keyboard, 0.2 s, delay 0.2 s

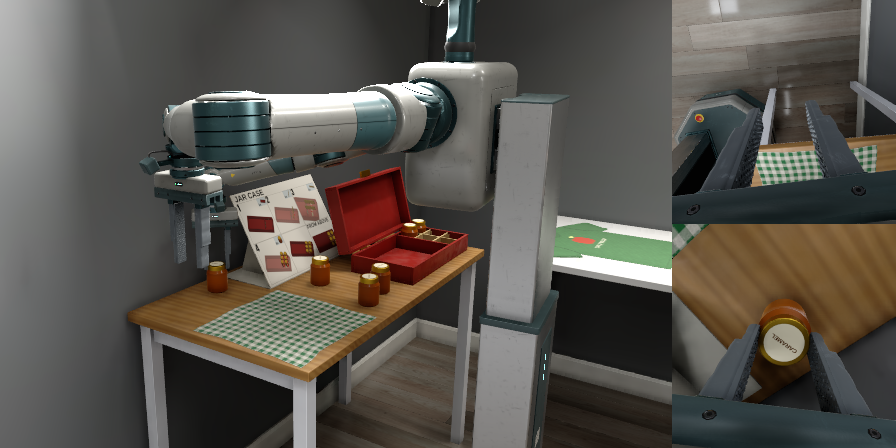R -342 620 1798, 0 100 0, -98 0 -21, 51. L -276 401 1196, 0 100 0, -87 0 49, 46. Base. Camera 700, 0 26 96, 100 -1 0

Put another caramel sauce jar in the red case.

R> r10 x12
